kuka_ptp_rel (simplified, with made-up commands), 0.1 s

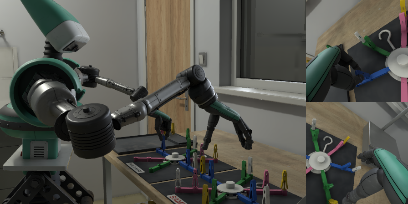R joints 61 65 -46 111 -120 79 -142, 524 -285 187, 0 0 -100, 100 0 0, 96, tips 15 -12 123, 21 106 124, 4 106 125, -13 107 122, -28 104 102. L joints 103 77 -113 130 44 -71 85, 443 286 84, 1 0 -100, -93 -36 -1, 0, tips 15 -36 124, 16 -56 125, 7 -45 62, -10 -43 56, -22 -42 51. Torso joints 303. Base. Camera 187 -1243 441, 14 98 -13, 99 -14 -2

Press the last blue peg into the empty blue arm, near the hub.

L: PTP_REL {A1 -0.53, A2 -0.21, A3 -0.21, A4 -0.22, A5 -0.62, A6 0.36, A7 0.42}
